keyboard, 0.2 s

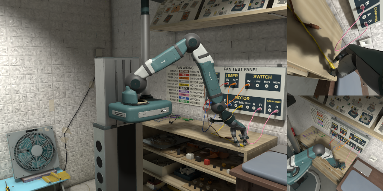R 510 442 1311, 14 94 -30, 92 0 40, 13, tips 15 27 124, 15 67 125, 7 44 74. Base. Camera 457, 0 14 99, 100 1 0

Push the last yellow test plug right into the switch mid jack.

> x13 thumb 1 9 -3 index 1 -9 -3 middle 0 0 -3
